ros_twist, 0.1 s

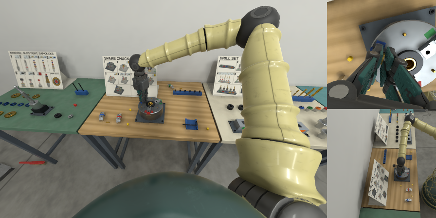R 708 -38 965, 1 0 -100, -75 -66 -1, 7. Base. Head -15 45. Camera 129 -21 1425, 68 -18 -71, -26 -97 0

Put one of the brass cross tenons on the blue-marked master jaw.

twist: {linear: {x: 0.003, y: -0.002, z: 0.003}, angular: {x: 0.00, y: 0.00, z: 0.00}}
gripper: {position: 0.017}
cmd_vel: {linear: {x: 0.000, y: 0.000}, angular: {z: 0.00}}
head: {pan: 0.00, tilt: 0.00}
